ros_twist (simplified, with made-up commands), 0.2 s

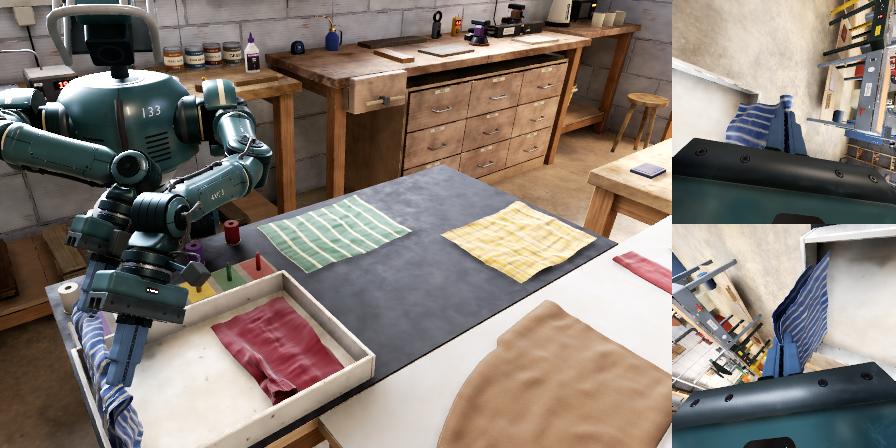R 602 -23 178, 57 -40 -72, -29 73 -63, 2. L 760 35 179, 66 -31 -69, 29 -73 61, 3. Base. Camera 1248 169 651, -83 23 -50, 26 97 2

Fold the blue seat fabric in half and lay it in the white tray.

right_twist: {linear: {x: 0.013, y: -0.043, z: -0.010}, angular: {x: -0.16, y: -0.08, z: 0.00}}
right_gripper: {position: 0.001}
left_twist: {linear: {x: 0.013, y: -0.043, z: -0.008}, angular: {x: -0.19, y: -0.09, z: 0.00}}
left_gripper: {position: 0.001}
cmd_vel: {linear: {x: 0.000, y: 0.000}, angular: {z: 0.00}}
